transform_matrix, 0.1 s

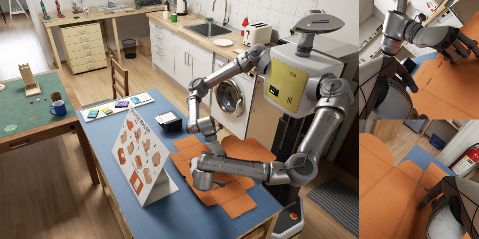R 479 16 18, 0 1 -100, -1 100 1, 55, tips 11 1 133, 17 97 136, 7 47 78, -11 44 69. L 641 60 86, -1 -37 -93, 47 82 -33, 26, tips 15 -21 122, 17 -80 123, 7 -47 81, -11 -44 71. Base. Camera 1076 748 992, -37 -72 -59, -89 46 -1
right matrix: -1.000 -0.006 -0.002 0.479 -0.006 1.000 0.013 0.016 0.001 0.013 -1.000 0.018; gripper: 0.055; thumb: 0.011 0.001 0.133; index: 0.017 0.097 0.136; middle: 0.007 0.047 0.078; ring: -0.011 0.044 0.069
left matrix: -0.882 0.471 -0.009 0.641 0.440 0.817 -0.372 0.060 -0.168 -0.332 -0.928 0.086; gripper: 0.026; thumb: 0.015 -0.021 0.122; index: 0.017 -0.080 0.123; middle: 0.007 -0.047 0.081; ring: -0.011 -0.044 0.071
base: 0.000 0.000 0.000

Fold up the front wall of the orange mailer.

right matrix: -1.000 -0.001 -0.002 0.481 -0.001 1.000 0.000 0.013 0.002 0.000 -1.000 -0.001; gripper: 0.052; thumb: 0.010 0.004 0.134; index: 0.016 0.097 0.136; ring: -0.011 0.044 0.070
left matrix: -0.817 0.576 0.026 0.673 0.542 0.782 -0.308 0.060 -0.198 -0.237 -0.951 0.077; index: 0.016 -0.080 0.123
